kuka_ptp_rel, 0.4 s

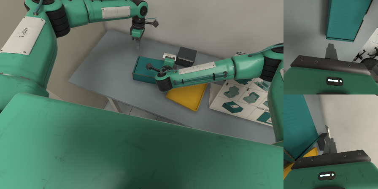R joints 81 17 -118 109 1 -93 28, 623 -37 173, 95 -7 -31, 31 -2 95, 0. L joints 87 24 -102 68 98 -83 -49, 695 161 162, -14 0 -99, -99 3 14, 0. Torso joints 716. Base. Camera 119 14 687, 44 10 -89, 21 -98 0

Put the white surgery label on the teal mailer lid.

R: PTP_REL {A1 -1.75, A2 -7.33, A3 1.32, A4 -1.90, A5 1.01, A6 -3.18, A7 -1.13}
L: PTP_REL {A1 0.04, A2 -0.07, A3 0.01, A4 -0.06, A5 0.02, A6 -0.07, A7 0.01}
